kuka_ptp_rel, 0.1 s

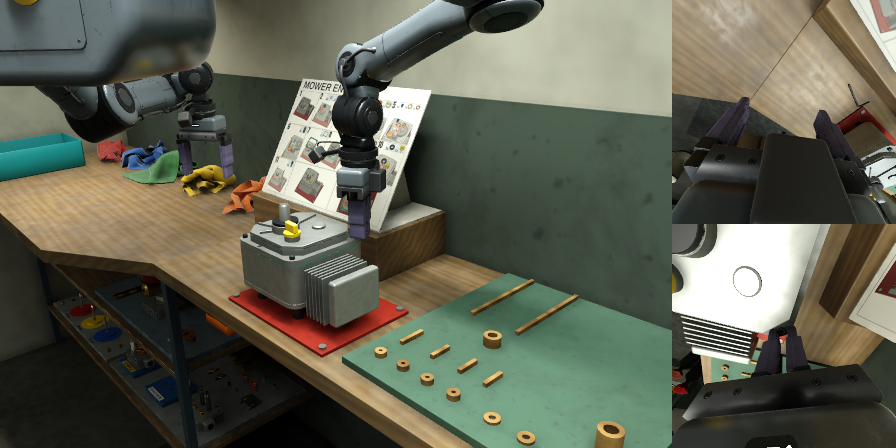R joints 76 36 -106 98 -68 -14 -117, 435 -183 145, -1 0 -100, 100 -4 -1, 12. L joints 41 -7 25 58 -79 -111 62, 590 230 193, 0 0 -100, 0 -100 0, 94. Torso joints 658. Base. Camera -513 -499 521, 88 34 -34, 34 -94 -4

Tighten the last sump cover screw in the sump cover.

R: PTP_REL {A1 1.22, A2 -0.49, A3 -1.77, A4 -0.01, A5 1.14, A6 0.57, A7 -12.27}
